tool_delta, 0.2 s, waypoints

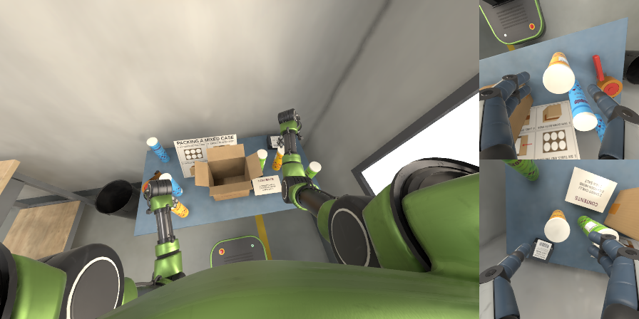R 286 767 587, 0 100 0, -87 -1 -50, 88, tips 0 -53 145, 12 52 146, -12 52 146. L -381 816 234, 0 100 0, -98 0 18, 88, tips 0 53 145, 12 -52 146, -12 -52 146. Base. Camera 1113, 0 86 51, 100 0 0

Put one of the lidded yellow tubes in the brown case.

R499500500500500500501t500500501i500500501m500500501 L499501500500500500501t500500500i500500500m500500500 B500500500
